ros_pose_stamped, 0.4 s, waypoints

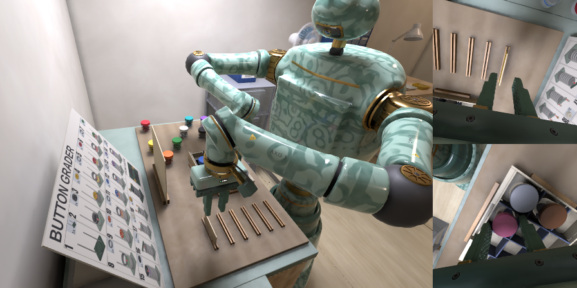R 342 -42 64, -1 1 -100, 76 65 0, 45. L 531 157 129, 0 0 -100, 100 -7 0, 26. Base. Camera 729 470 552, -42 -72 -55, -89 45 9
right_pose: {position: {x: 0.3417, y: -0.0418, z: 0.0643}, orientation: {x: -0.419, y: -0.908, z: -0.004, w: 0.008}}
right_gripper: {position: 0.0447}
left_pose: {position: {x: 0.5314, y: 0.1571, z: 0.1295}, orientation: {x: -0.732, y: -0.681, z: -0.001, w: 0.000}}
left_gripper: {position: 0.0257}
base: {forward: 0.0000, left: 0.0000, turn_left: 0.000}

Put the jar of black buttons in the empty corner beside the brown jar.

right_pose: {position: {x: 0.3422, y: -0.0698, z: 0.0881}, orientation: {x: -0.419, y: -0.908, z: -0.002, w: 0.007}}
left_pose: {position: {x: 0.5314, y: 0.1570, z: 0.1295}, orientation: {x: -0.732, y: -0.681, z: -0.001, w: 0.000}}
